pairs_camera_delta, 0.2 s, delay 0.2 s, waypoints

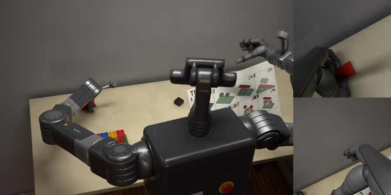R 345 -167 1559, -88 14 45, 27 -64 72, 96, tips 15 -12 123, 21 106 124, 4 106 125, -13 107 122, -28 104 102. L -258 43 1879, -3 74 67, 45 61 -65, 15, tips 17 -25 106, 17 -68 107, 6 -44 65, -9 -41 58, -21 -40 53. Base. Camera 1297, 3 -74 -67

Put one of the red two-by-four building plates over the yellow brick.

R: position x=+0 y=+0 z=+1 rotation rx=+0.1 ry=+0.1 rz=+0.0 | L: position x=+8 y=-19 z=-33 rotation rx=-0.3 ry=+0.0 rz=-0.1 grip=-15 thumb thumb_x=+1 thumb_y=-7 thumb_z=-2 index index_x=+1 index_y=+7 index_z=-2 middle middle_x=+0 middle_y=+0 middle_z=-2 ring ring_x=+0 ring_y=+0 ring_z=-1 little little_x=+0 little_y=-1 little_z=-2 | base forward=+0 left=+0 turn_left=+0.0
